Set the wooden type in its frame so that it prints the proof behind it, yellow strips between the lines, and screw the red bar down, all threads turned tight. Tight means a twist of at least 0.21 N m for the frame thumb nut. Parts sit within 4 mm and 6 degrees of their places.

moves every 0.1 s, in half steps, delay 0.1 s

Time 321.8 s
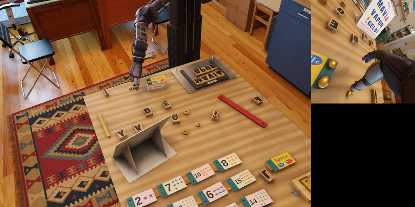C545 R459737527478597502492501400074t513496605i520582606m506582605r492534555l482533550e472684616

B481462532
B478457537
B476453540
B475450543
B473446546
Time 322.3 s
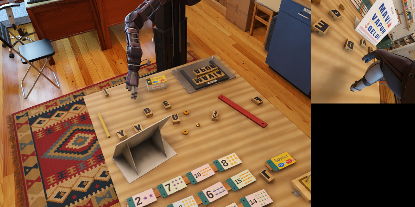C545 R456737509478598499505501400074t513496605i520582606m506582605r492534555l482533550e458684601

B472445547
B472444548
B472444547
B473445546
B474448544
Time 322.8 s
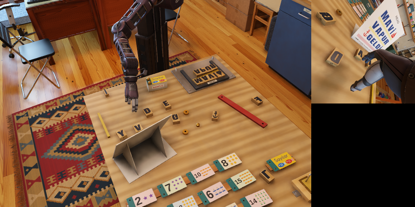C545 R456737485478598495523501403074t513496605i520582606m506582605r492534555l482533550e443684576

B476452541
B477457537
B480462533
B483467529
B487474522
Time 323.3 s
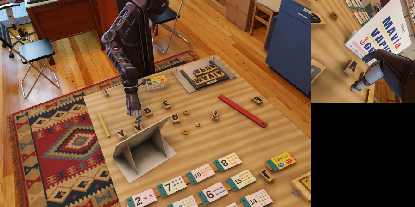C545 R460737466479598492537500407074t513496605i520582606m506582605r492534555l482533550e433684553

B490481516
B493488510
hold
hold
hold
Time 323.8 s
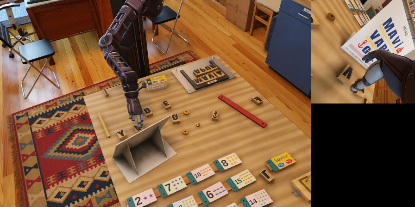C545 R462737460480598491541501409074t513496605i520582606m506582605r492534555l482533550e430684544

hold
hold
hold
hold
hold
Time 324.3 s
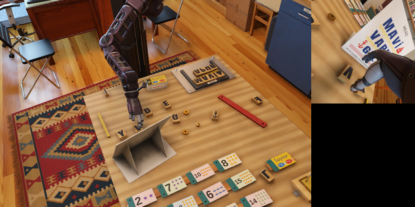C545 R462737460480598491541501409074t513496605i520582606m506582605r492534555l482533550e431684544

hold
hold
R502520504t500504500i500496500m500495500
R502540506
R502550504498498500500i500496500
R502552504t500499500i500501500m500499500
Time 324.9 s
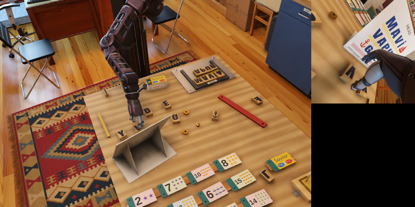C545 R462741461480598492541501409068t513499605i520579606m505579605r492534555l482533550e431686545

R502544504t500504500i500498500m500497500l501500499
R502534504t500502500i500499500m500499500l501500500
R502520504t500505500m500497500l500500499
Rt500500499m500501500l500500501
Rt500504500i500498500m500498500l500500499
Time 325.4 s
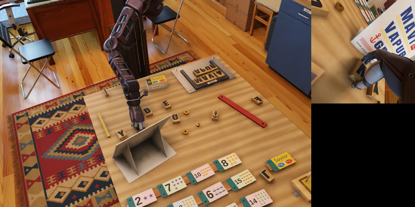C545 R462752461480597491542500409062t513502605i520577606m505576605r492534555l482533550e435691545

Rt500498500i500499500m500501500l501500500
Rm500501500
Ri500501500
R500500500
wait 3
R500500502t500510500i500490500m500490500
R498502500500498500500t500502500i500499500m500498500
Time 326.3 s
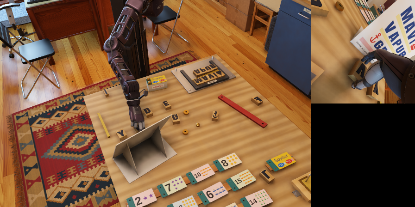C545 R462751461480597491542500409063t513501605i520577606m505577605r492534555l483533550e435691545

Rt500507500i500498500m500496500r500500499l500500499
Rt500502500i500497500m500495500r500500501l499500500
Ri500497499m500495500
R502500502t500503500i500497500m500495500r500500501l500500501
Rt500498500i500496500m499500500
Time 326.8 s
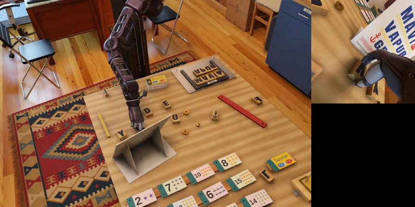C545 R462752461480597491543500410050t513508605i520571606m505570605r492534555l482533550e435690545

Rt500504500i500498500m500497500r500500499l501500500
Rt500510499i499495500m500495499r500500497l501500498
Rt501516498i499495499m500492498
R502496502i499494499l501500498
R504476506500496500500t500515498i500491499m500490498r500500498l500500498
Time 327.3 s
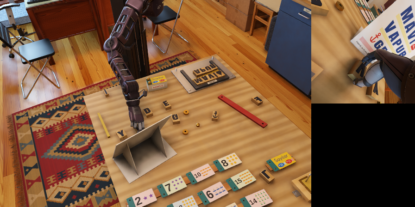C545 R462752461480597490543500410046t513509605i520568606m505568605r492534554l483533549e435690545

R509454513500490500500r500500498
R525442534500472500500t500515498r500500498l500500498
R542442557500452500500i499493499r500500498l500500498
R553460570500438500500
R556484576500434500500t501516498r500500498l500501498
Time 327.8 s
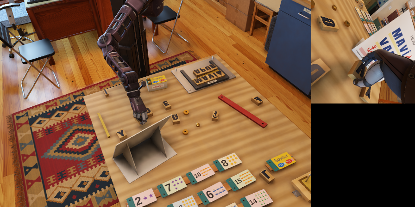C545 R467740468482597486561500420045t513509605i520567605m506567605r492534551l482533546e426685548

R558496576500432500500
R557502574502432500500e489500511
R557502574502432500500r500501498l500501499e499514510
R557502574500432500500e502510504
R555502574500434498500
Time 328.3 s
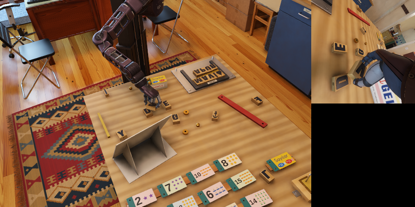C545 R482737487493597478596500471045t513509605i520567605m505567605r492534549l482534544e421684552

R555502574502434500500
R558504576502432500500
R559504574502432500500r499501499l500501499
R559502574502432500500
R557502572502432500500
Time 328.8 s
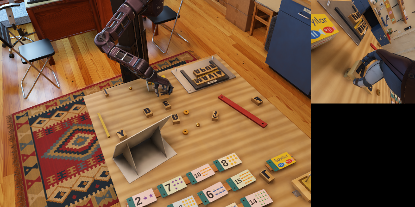C545 R497737507507597478594501533045t513509605i520567605m505567605r492535548l482535543e424684549

R557502572502432498500
R559502572500432498500e549478456
R559502572500434500500e559466450
R557502572502434500500
R555500572502432500500
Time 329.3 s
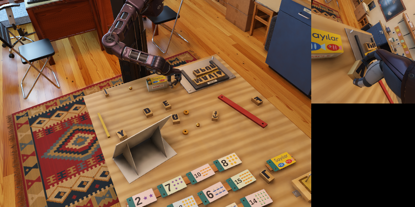C545 R513738527518597487557501582045t513509605i520567605m505567605r491535547l481535543e436680539

R557500572500432500500e579516476
R557502570500434500500e585524484
R557502568500436500500e590526492
R557506570502436500500e597508489
R553510564502440500500e597486485
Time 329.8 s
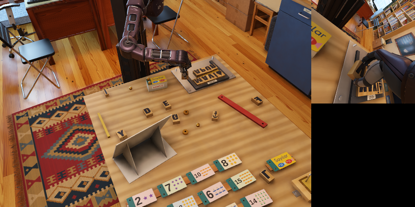C545 R528738547522597500497500600045t513509605i520567605m505567605r491535547l481535543e458685534

R539518547500454500500e580482490
R524524532498470500500e554492498
R511518517500486498500e526500502
Re506498500
R498502502500500500500
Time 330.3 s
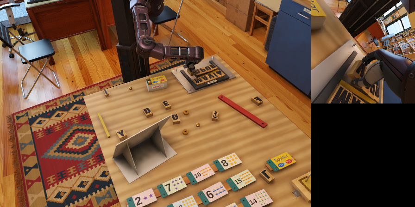C545 R537742558521597509461500592045t513509605i520567605m505567605r491535547l481535543e476684532

hold
hold
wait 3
Ri501494500m499491498r500501500
hold
R500502504
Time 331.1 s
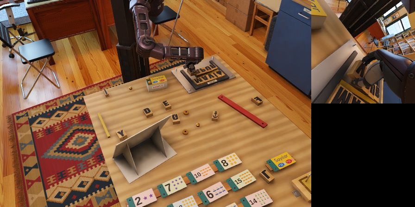C545 R537742558521597509461500592045t513509605i520567605m505567605r491535547l481535543e477683532

hold
hold
hold
R496500506498496502500
R495502510496494502500e504490496
R497512510e506488496
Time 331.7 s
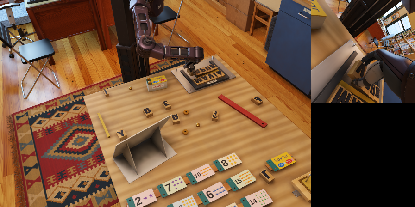C545 R537742558520598509460500592045t513509605i521567606m505567605r491536547l481535543e477684532

R500522504
R504522502498500500500
R506516504e510500501
R504516504e510496499
R502520500e508496499
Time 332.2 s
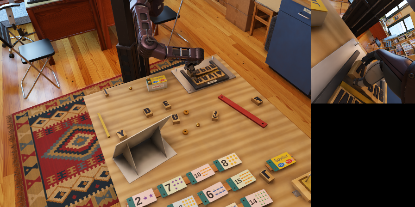C545 R537746560519598507458502591045t513509605i521567606m505567605r491536547l481535543e479683533

R500518500e506498500
R500512500e504496498
Re502496498
R500504502
R500504502
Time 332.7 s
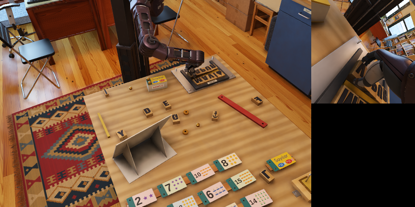C545 R537750559519598507458502591045t513509605i521567606m505567605r491536547l481535543e481683533

hold
Rt500511499i499495499m500494499
R500500502t500504500i500498500m500498500
R500498502t500499500i500501500m500501500e502490496
R500496502t500497500i500504500m500503500e504484494
R500490502t500496500i500504500m500504500e501480492
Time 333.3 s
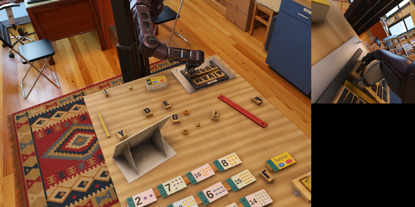C545 R537749559519598507458502591047t513508605i521568605m505567605r491536547l481535543e481682532

R500468502e501470488
R500442500t500499500i500503500m500503500r500500501l500500501e495452482
R500416502t500501500r500499504l500499503e495438480
R500402502i499501500r500499503e491430481
R498414502r500498505l501498505e493442486
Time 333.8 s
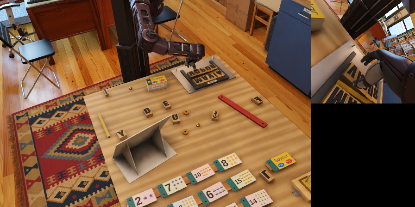C545 R538737559520598507458502591055t513505605i521573605m505572605r491536548l481535544e480672529

R498438504r500500503l500499502e495460492
R500468504r500501503l500500502e498476496
Rr500500502l500500501
Rr500500502
R500502502l501500501
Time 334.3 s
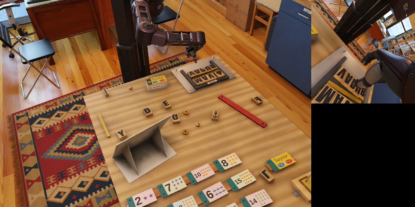C545 R537723559519598507459502591054t513506605i520573605m505572605r491535554l481534548e479663527

Rr500500501l501500501
Rr500499501
R500504502500504502500
R498506502500508504500l500499501e494508500
R498508500500512504500
R496510500500518506500e486516501
R494512500501522510500e486524503
